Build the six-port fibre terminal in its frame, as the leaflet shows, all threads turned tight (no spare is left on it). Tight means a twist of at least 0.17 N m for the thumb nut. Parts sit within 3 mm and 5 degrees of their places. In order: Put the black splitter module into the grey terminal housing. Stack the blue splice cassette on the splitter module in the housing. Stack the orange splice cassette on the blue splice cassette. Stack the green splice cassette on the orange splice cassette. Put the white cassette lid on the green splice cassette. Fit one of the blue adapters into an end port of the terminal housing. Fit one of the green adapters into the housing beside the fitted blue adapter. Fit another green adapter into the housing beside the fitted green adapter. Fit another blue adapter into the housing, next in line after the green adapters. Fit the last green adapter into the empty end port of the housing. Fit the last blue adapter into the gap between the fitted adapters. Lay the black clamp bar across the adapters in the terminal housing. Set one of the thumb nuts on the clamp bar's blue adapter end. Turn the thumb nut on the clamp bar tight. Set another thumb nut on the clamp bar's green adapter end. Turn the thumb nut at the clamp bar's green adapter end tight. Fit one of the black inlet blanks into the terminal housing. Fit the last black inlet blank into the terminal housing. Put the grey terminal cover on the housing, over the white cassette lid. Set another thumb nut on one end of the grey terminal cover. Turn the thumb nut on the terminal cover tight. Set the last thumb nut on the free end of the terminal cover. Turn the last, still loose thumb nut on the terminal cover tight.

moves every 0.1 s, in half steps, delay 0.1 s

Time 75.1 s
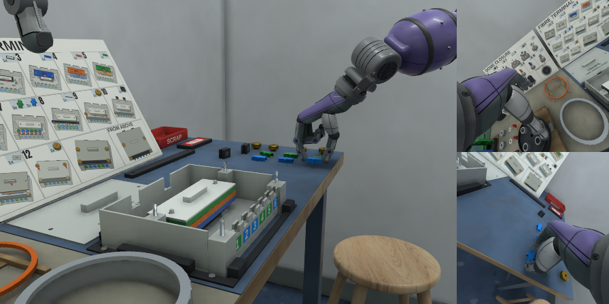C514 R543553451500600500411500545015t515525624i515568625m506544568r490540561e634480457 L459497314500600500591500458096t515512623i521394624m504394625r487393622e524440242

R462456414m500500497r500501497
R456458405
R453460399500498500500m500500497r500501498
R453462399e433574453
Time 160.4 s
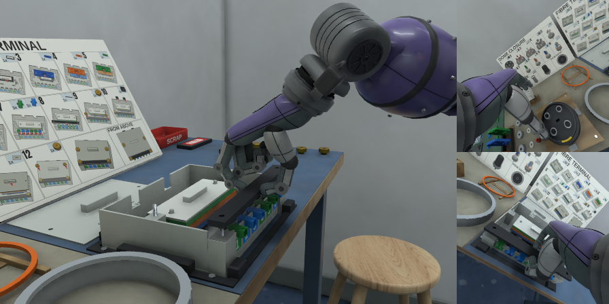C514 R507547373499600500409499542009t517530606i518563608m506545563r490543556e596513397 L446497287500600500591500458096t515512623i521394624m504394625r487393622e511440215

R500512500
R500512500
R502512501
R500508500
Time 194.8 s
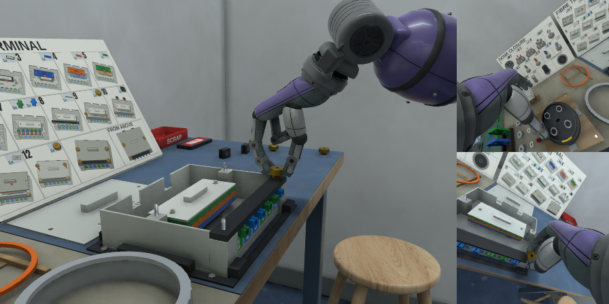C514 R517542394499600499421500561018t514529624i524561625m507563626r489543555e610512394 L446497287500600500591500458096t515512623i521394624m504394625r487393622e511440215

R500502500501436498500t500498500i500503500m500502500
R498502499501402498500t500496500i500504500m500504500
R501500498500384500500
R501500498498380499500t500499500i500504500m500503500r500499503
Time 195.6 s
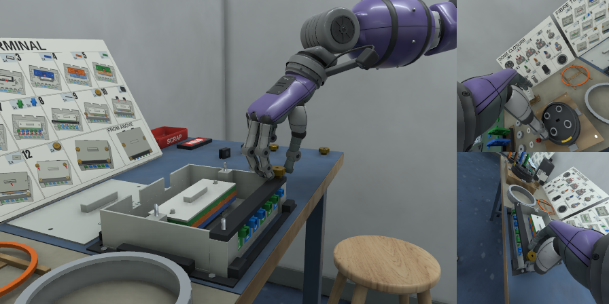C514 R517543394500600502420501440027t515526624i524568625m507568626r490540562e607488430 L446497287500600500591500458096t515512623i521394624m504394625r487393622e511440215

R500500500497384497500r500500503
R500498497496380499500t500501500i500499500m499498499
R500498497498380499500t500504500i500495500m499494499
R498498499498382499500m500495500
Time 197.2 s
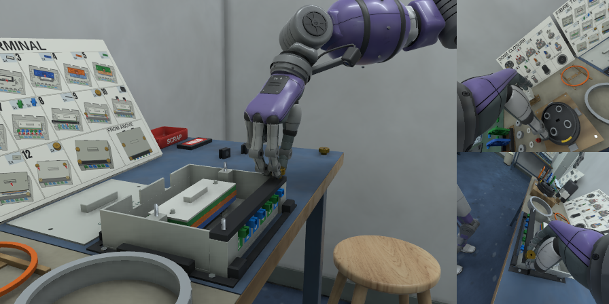C514 R517543395501600501430501428015t514531624i524561625m506561625r490540561e600485433 L446497287500600500591500458096t515512623i521394624m504394625r487393622e512440215

R501500496499614502500r500501497
R500500497500616503500e545586392
R498500499502620501500
R498498499502620501500t503511497i499494498r500501499
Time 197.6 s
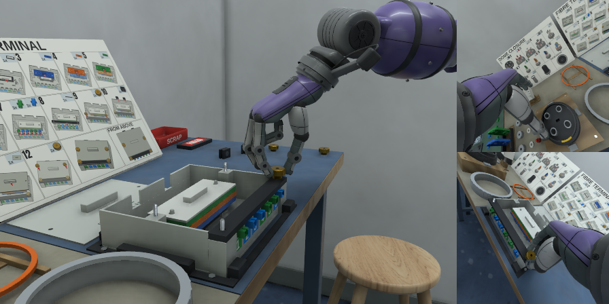C514 R517543394500600500400500500015t514530624i523561625m506560624r490541557e612496420 L446497287500600500591500458096t515512623i521394624m504394625r487393622e512440215

R498498499502604501500t501505499i500498499m500499499
R498498499502580501500t499500500i500501500m500501500r500500501
R498500499500536500500t500499500i500501500m500501500r500499501
R500500500501494498500t501499500i500502500m500501500
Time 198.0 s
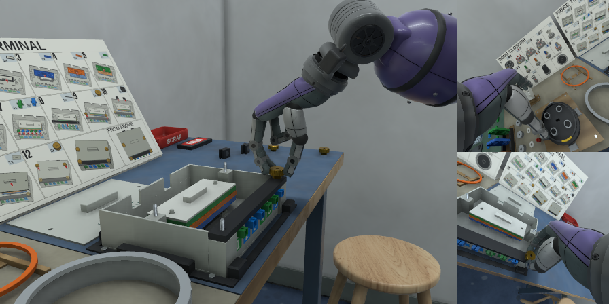C514 R517542394499600500420500560018t513529624i524562625m506562625r490542557e610512394 L446497287500600500591500458096t515512623i521394624m504394625r487393622e511440215

R500500500501446498500t501499500i500503500m500502500
R498500499500408500500t501497500i500504500m500503500
R499500502500386500500
R502500501500382500500t501499500i500503500m500504500r500499503
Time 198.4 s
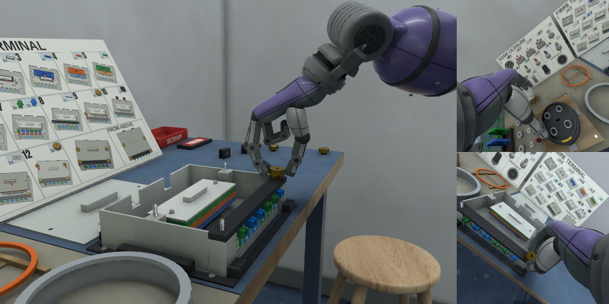C514 R517543394500600501402500521024t514526624i523566625m506564625r490541558e612507404 L446497287500600500591500458096t515512623i521394624m504394625r487393622e511440215

R502500501497380500500r500499506
R500498503497384500500
R499498504497384500500r500500504
R499498502497384500500r500500503e426480530
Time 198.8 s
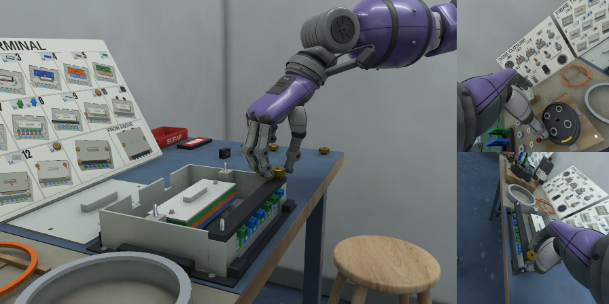C514 R517543394500600502418501442027t515526624i523568625m506568625r490540563e607488430 L446497287500600500591500458096t515512623i521394624m504394625r487393622e511440215

R500498500496382499500
R498498499496380499500t500501500
R498498499498382499500t500505500i500496500m500496500
R497498497498380499500
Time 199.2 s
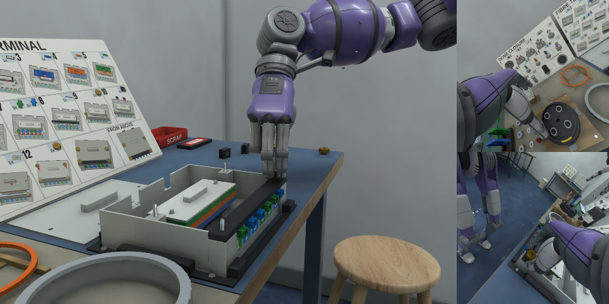C514 R517543395499600500487500401026t515526624i523568625m506567625r490540566e591486433 L446497287500600500591500458096t515512623i521394624m504394625r487393622e511440215

R498498499500400497500t500504500i500496500m500496500
R498498499501420498500t500504500i500496500m500496500
R501500498501452498500t500504500i500501500m500501500
R500500500t500502499i500499499m500500499
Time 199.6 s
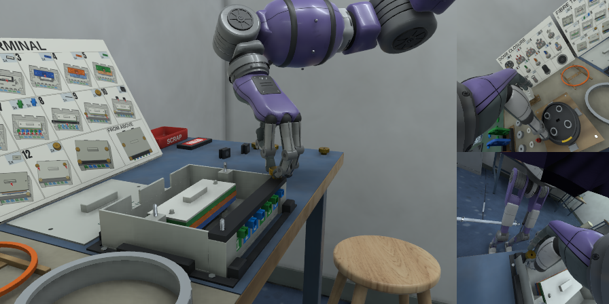C514 R517542394499600500549500413017t515531625i524564626m506563625r490540566e573487430 L446497287500600500591500458096t515512623i521394624m504394625r487393622e511440215

R500500500500496500500t500507498i499496499m500498499r500501498
Rt501511496i499494498m500494498r500500497
Rm500494498r500500497
R500500500500512500500t501511497i499494499r500500497
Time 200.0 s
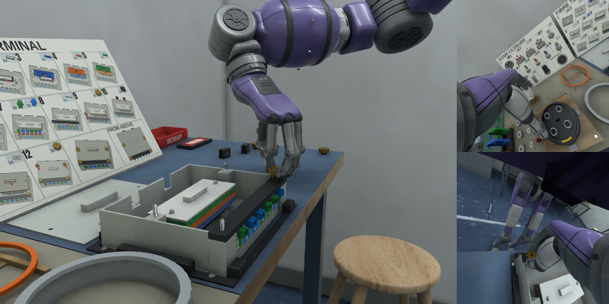C514 R517543394500600500553500415016t515533624i523563625m506563625r490540563e571487429 L446497287500600500591500458096t515512623i521394624m504394625r487393622e511440215

R500500500500528500500r500500497
R501500498500560500500r500500497
R500500500500590500500r500501497
R500500500500610500500
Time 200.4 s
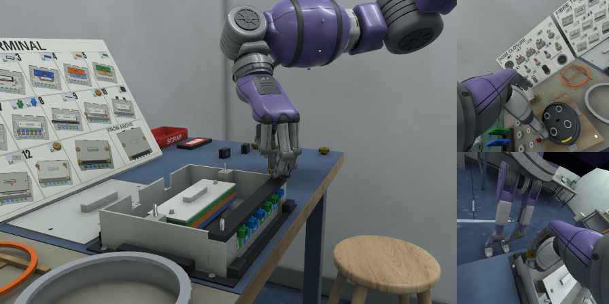C514 R517543394500600501525501403015t515532624i523563625m506562624r490540560e576488431 L446497287500600500591500458096t515512623i521394624m504394625r487393622e511440215

R500500500499614502500
R500502500499616502500r500501498
R500502500499620502500
R500500500499616502500
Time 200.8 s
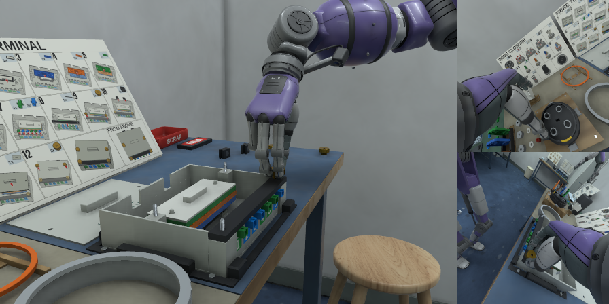C514 R517543394501600500448501415015t515532624i523563625m506562624r490542557e595486433 L446497287500600500591500458096t515512623i521394624m504394625r487393622e512440215

R498502499500614500500r500501499
R497502497500612500500e555554439
R497500497502616501500
R497500500502620501500
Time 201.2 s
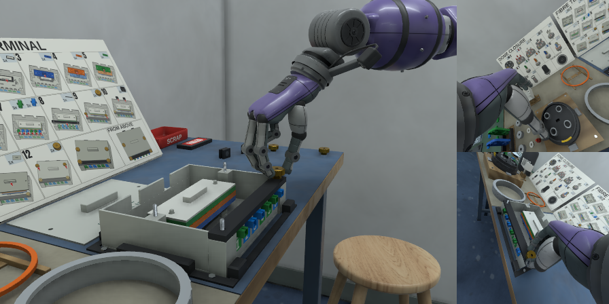C514 R517543394501600500403500477015t515532624i523562625m506562624r490543556e609490428 L446497287500600500591500458096t515512623i521394624m504394625r487393622e512440215

R499500502502620501500m500496499
R499500502502606501500t501506498i500498499m500498499
R499500502501582498500t499500500i500501500m500501500
Rt500499500
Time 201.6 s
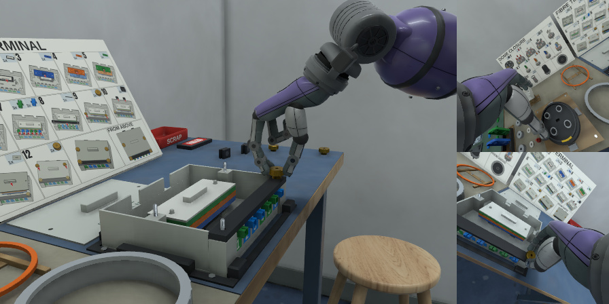C514 R517542394499600499415499552017t514531624i524563625m506562624r490543556e611508402 L446497287500600500591500458096t515512623i521394624m504394625r487393622e511440215

R498502499501496498500t500499500i500502500m500502500
R498504499501450498500t501499500i500503500m500503500
R500502500501412498500t501498500i500504500m500504500
R500500500501388498500t501497499m500502500
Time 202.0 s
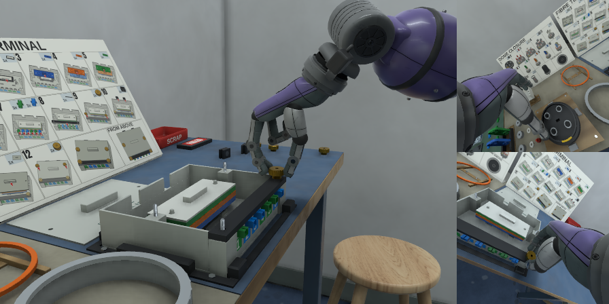C514 R517543394500600500409500542022t514528625i524565625m506565624r490543556e611509400 L446497287500600500591500458096t515512623i521394624m504394625r487393622e511440215

R501500498498382499500
R502502501498380499500t500499500m500501500r500498504
R500500503497388500500m500501501r500497506
R499498504497390500500m500501501r500498508
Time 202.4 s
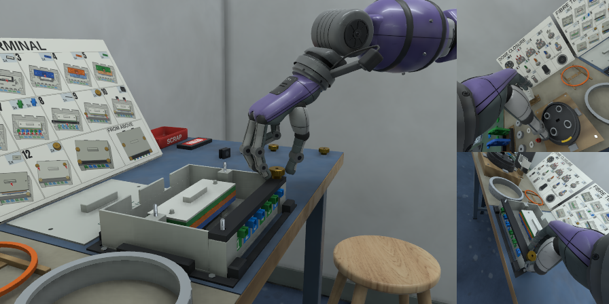C514 R517543394500600502407501463026t515526624i523568625m506567624r490541558e610491426 L446497287500600500591500458096t515512623i521394624m504394625r487393622e511440215

R500498503496388499500m500501501
R499498502497386497500r500500504e419502511
R498498499498382499500
R498498496498378499500t500505500i500495500m500495500
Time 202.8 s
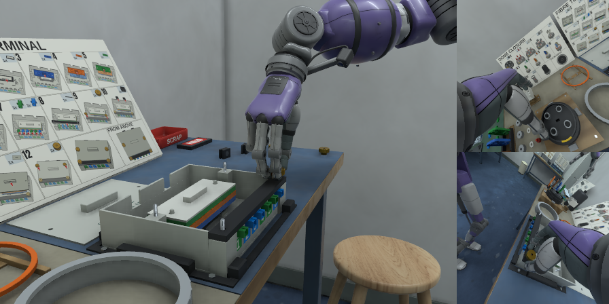C514 R517543395500600501460501408027t515526624i523568625m506568626r490540565e597484435 L446497287500600500591500458096t515512623i521394624m504394625r487393622e511440215

R498498499498380499500
R498498499498390499500t500505500i500495500m500494500
R500498500500414497500t500504500i500495500m500494500
R500498500500450497500t500501500i500499500m500499500
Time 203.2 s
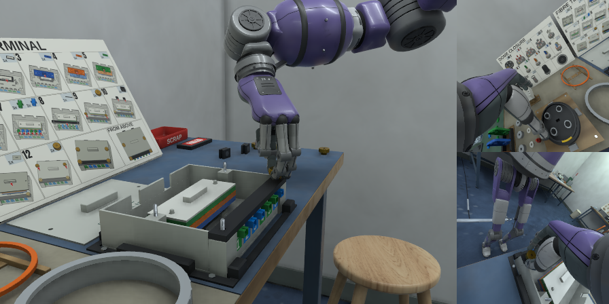C514 R517543394499600500536500407018t515530625i524563626m506562626r490540566e577487432 L446497287500600500591500458096t515512623i521394624m504394625r487393622e511440215

R500498500501494498500t500505498i499497499m500498498r500500499
R500500500500540500500t501511497i499495498m500496497r500500497
R502500501500582500500t501513496i499493498m500494497
R502498501500608500500r500500497
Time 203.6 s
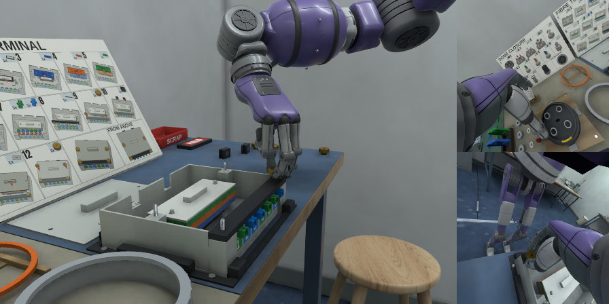C514 R517543394500600500532500405016t515531624i524563626m506562625r490540564e574487431 L446497287500600500591500458096t515512623i521394624m504394625r487393622e511440215

R500498500500616500500i499493498m500494498r500500497
R500500500499618502500
R500500500499616502500r500500497
R501498498499612502500e582496492
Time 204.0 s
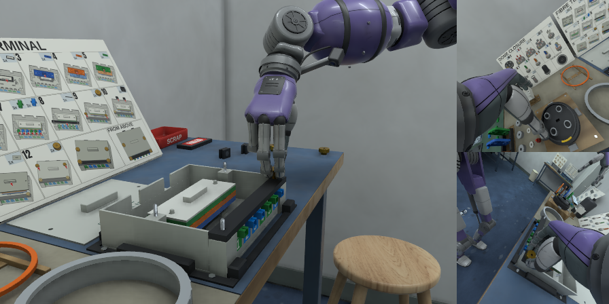C514 R517543395500600501453501412015t514532624i524562626m507562625r490540561e593485434 L446497287500600500591500458096t515512623i521394624m504394625r487393622e512440215

R500498497499610502500r500501497e575522468
R500500497500612503500
R500500497500616503500e553576414
R498498499502618501500t503513497r500501499
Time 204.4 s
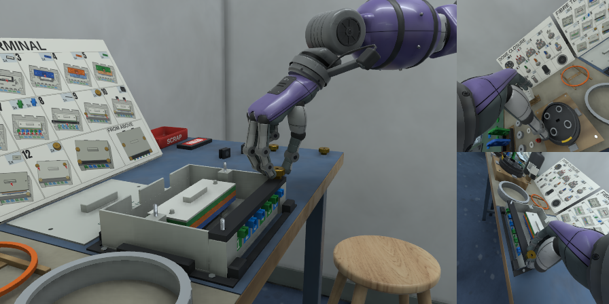C514 R517543394500600500405500469015t514532624i524562625m507561625r490541557e608489429 L446497287500600500591500458096t515512623i521394624m504394625r487393622e512440215

R497498500502622501500
R499498502502614501500t502508498i499496499m499496499
R500498500502592501500t500502499i500499500m500499500r500499500
R500498500501562498500t499500500i500501500m500501500r500499501
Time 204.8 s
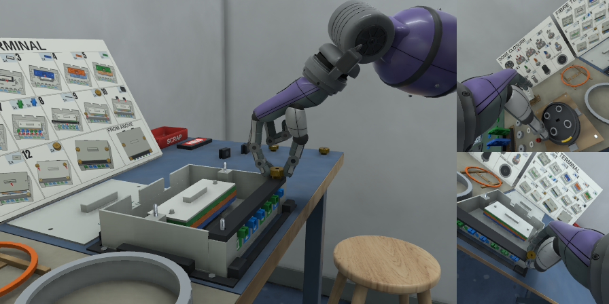C514 R517543394500600499411500546016t514531624i524562626m506561626r490542556e612507404 L446497287500600500591500458096t515512623i521394624m504394625r487393622e511440215

R500500500501516498500t500499500i500501500m500502500
R500500500503470500500t501499500i500502500m500502500
R500500500502426501500t501498500i500503500m500503500
R500500500500396500500t501496500i500505500m500505500r500500502
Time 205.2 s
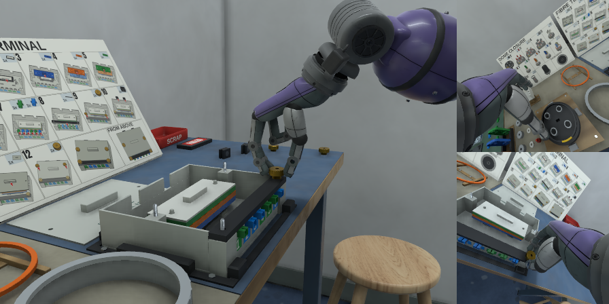C514 R517543394500600500413500548020t514529625i524564626m506564626r490541557e610511397 L446497287500600500591500458096t515512623i521394624m504394625r487393622e511440215

R500500500498382499500r500499505
R500500500498380499500t501498500r500499506
R500500503497384500500r500500505
R499498504497388500500r500500503
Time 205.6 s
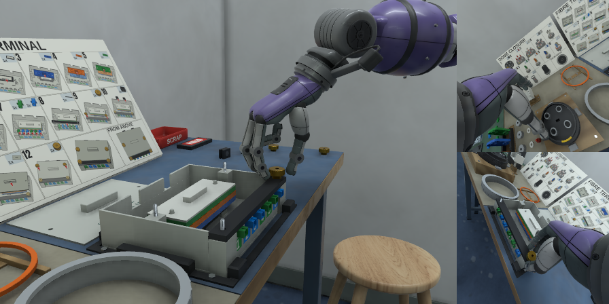C514 R517543394501600501405501469028t515525625i524568626m506568626r490540563e610494424 L446497287500600500591500458096t515512623i521394624m504394625r487393622e511440215

R499498504497390500500i499500500r500500502
R499498502497388500500e426494517
R498498499497384500500r500500501
R498498496498382499500t500504500i500496500m500496500
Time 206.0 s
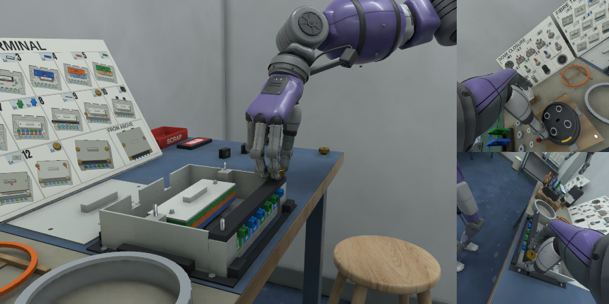C514 R517543395500600501454501411028t515525625i523568626m506568626r490540565e598484435 L446497287500600500591500458096t515512623i521394624m504394625r487393622e511440215

R498498499498382499500t500506500i500494500m500494500
R498498499498386499500i500494500m500494500
R498498499498404499500t500505500i500494500m500494500
R500498500501430498500t500501499i500498499m500498499
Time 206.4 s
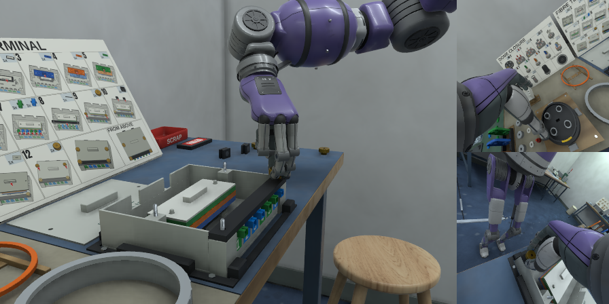C514 R517543394499600500531500405018t515530625i524563626m506562626r490540566e579487432 L446497287500600500591500458096t515512623i521394624m504394625r487393622e511440215

R500498500501460498500t500506498i500496498m500498498r500500499
Rt500511497i499494498m500496498r500500497
Rt501514496i499493498m500494497
Rr500500497
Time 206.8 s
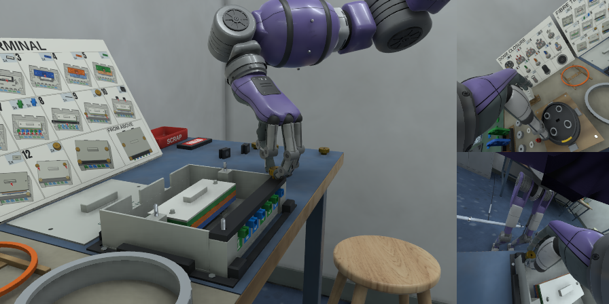C514 R517543394500600500553500415015t515531624i524562625m506562625r490540564e570487430 L446497287500600500591500458096t515512623i521394624m504394625r487393622e511440215

R500500500500502500500r500500497
R500500500500516500500r500500497
R501500498500536500500r500500497
R501500498500570500500t500508498i499495499m500496499r500501497
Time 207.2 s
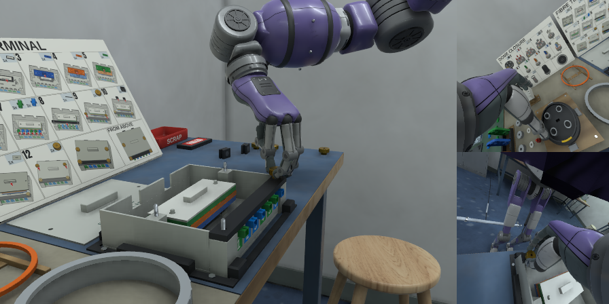C514 R517543394500600500547500412015t515532624i524562625m506561625r490540560e571487430 L446497287500600500591500458096t515512623i521394624m504394625r487393622e511440215

R501500498500598500500
R502500501500614500500t501510497m500495498r500501498
R502500501499616502500t502512497i498494498m499494498r500501498
R499500502499616502500t502513496
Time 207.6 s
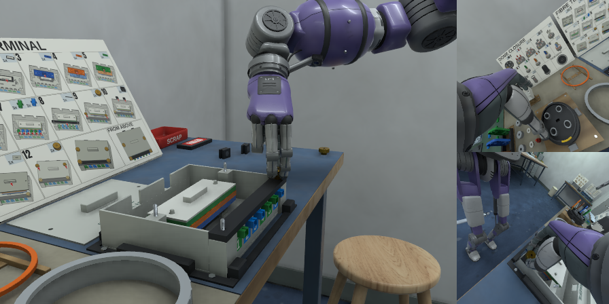C514 R517543394501600501480501402015t514532624i524561626m507562625r490541557e586487433 L446497287500600500591500458096t515512623i521394624m504394625r487393622e512440215

R500500500500612503500i498493498r500501499
R498500499500610503500r500501499e577512475
R498500499499610502500
R498500499500612500500e556568422
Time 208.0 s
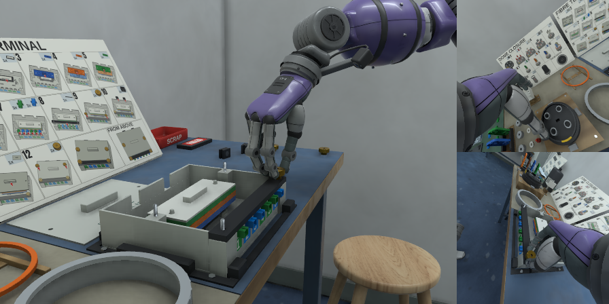C514 R517543394500600500416500446015t515532624i524561626m506561625r490543555e604486432 L446497287500600500591500458096t515512623i521394624m504394625r487393622e512440215

R498500499500616500500
R500500500502618501500
R499500502502616501500t502511497i499495498m500495498
R499500502501600498500t501505499i500498499m500498499
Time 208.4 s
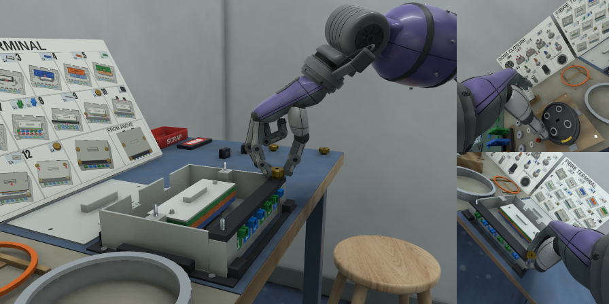C514 R517543394499600500403500523015t514531624i523561626m506561625r490543555e613502413 L446497287500600500591500458096t515512623i521394624m504394625r487393622e511440215

R500500500501574498500t499500500i500501500m500501500
R500500500501530498500t500499500i500501500
R500500500501488498500t500499500i500502500m500502500
R500502500501440498500t501498500i500502500m500502500
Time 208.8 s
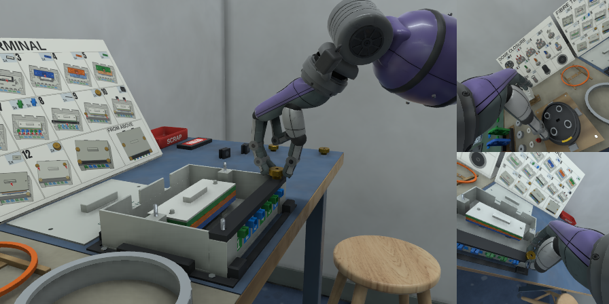C514 R517543394499600500420500559018t514529625i524563626m506562626r490543555e609512393 L446497287500600500591500458096t515512623i521394624m504394625r487393622e511440215

R498502499500406500500t500496500i500505500m500505500r500500501
R500500500500388500500t500496500m500505500r500498505
R501500498498380499500t500498500r500498507
R502500501498382499500r500498506
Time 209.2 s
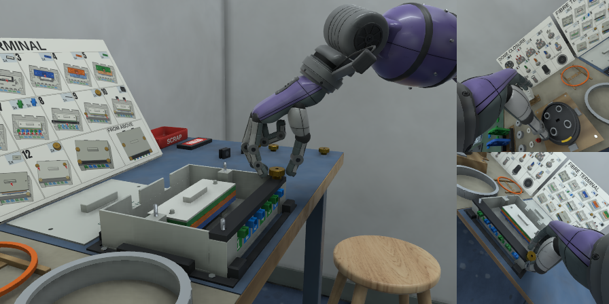C514 R517543394500600501400500498027t514525625i524567626m506567626r490541559e613501413 L446497287500600500591500458096t515512623i521394624m504394625r487393622e512440215

R500500503497388500500m501500500r500499505
R500498503497388500500r500500504
R500498503497384500500e426482530
R499498502497380500500
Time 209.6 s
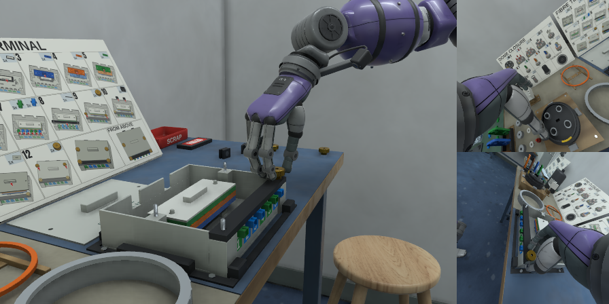C514 R517543394500600502431501428028t514525625i524568626m507568626r490540565e604485433 L446497287500600500591500458096t515512623i521394624m504394625r487393622e511440215

R500498497497380497500t501502500i500498500m500498500
R498498496498382499500t501506500i500494500m500494500
R498498496498378499500
R498498499500396497500t500505500i500494500m500494500
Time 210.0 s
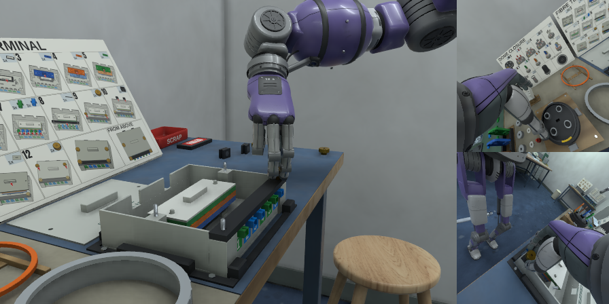C514 R517543395499600501506501400020t515529625i524564626m507564626r490540566e586487433 L446497287500600500591500458096t515512623i521394624m504394625r487393622e511440215

R500498500500420497500i500499500m500499500
R500500500500452497500t500504499i499497499m500497499
R500500500t500509497i499495498m499495497r500500497
R502500501500494500500
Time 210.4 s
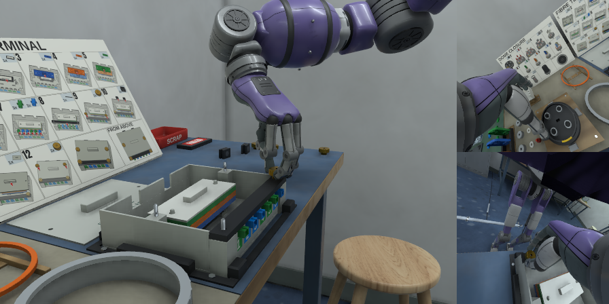C514 R517543394500600500552500415017t516531625i524562626m507562626r490540566e571487430 L446497287500600500591500458096t515512623i521394624m504394625r487393622e511440215

Rm500496498r500500497
R500498500r500500497
R501498498501502498500t500509497i499495498m500496498
R501498498500512500500t501517494i498491497m500492496r500500497
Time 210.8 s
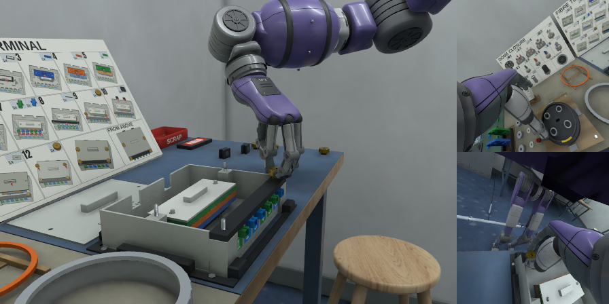C514 R517543394500600500553500415015t515531624i524562625m506562625r490541561e570487430 L446497287500600500591500458096t515512623i521394624m504394625r487393622e511440215

R500498500500528500500t503526489i498487495m499488494r500501497
R500498500500552500500t503527489i498486495m499487494
R500498500500572500500t503527489i497485495r500501498
R500498500500584500500m500487494r500501498
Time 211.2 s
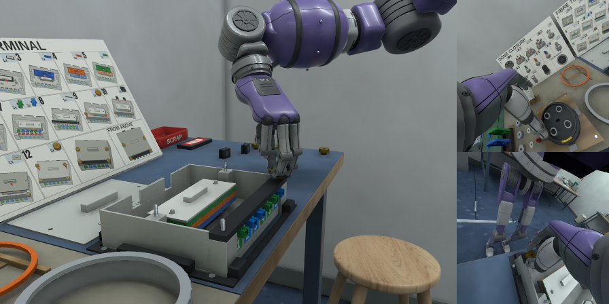C514 R517543394500600500530500405013t515533623i525561625m505560624r490542558e575488431 L446497287500600500591500458096t515512623i521394624m504394625r487393622e512440215

R500498500499588502500t504530487i497484494m500486494
R500498500499586502500t505531486i497483493m500485493r500501499
R500498500499588502500
R500498500500588500500
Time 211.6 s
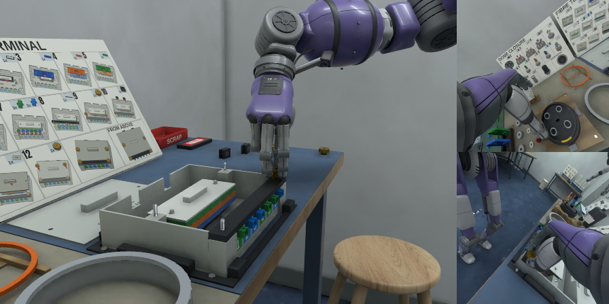C514 R517543395500600500470500405012t514533624i525560625m504560625r490543556e590487433 L446497287500600500591500458096t515512623i521394624m504394625r487393622e512440215

R500500500500590500500m501486493
R498500499500588500500
R498498499500588500500
R498498499499588502500
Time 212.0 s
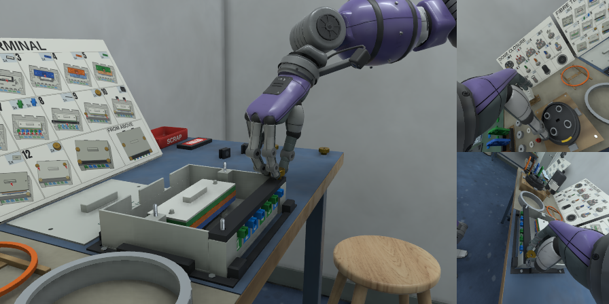C514 R517543394501600500420501440012t515533624i524560625m506560625r490543556e603485433 L446497287500600500591500458096t515512623i521394624m504394625r487393622e512440215

R498500499500588503500
R498500499502588501500
R498498499500588500500
R498498499500590500500
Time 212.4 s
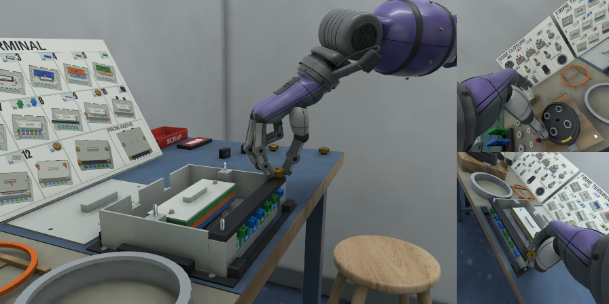C514 R517543394500600500400499497012t515533624i524560625m506560625r490543556e611494424 L447497287500600500591500458096t515512623i521394624m504394625r487393622e511440215

R498500499501590498500
R498500499501580498500
R497500500501570498500
R497498500501544498500
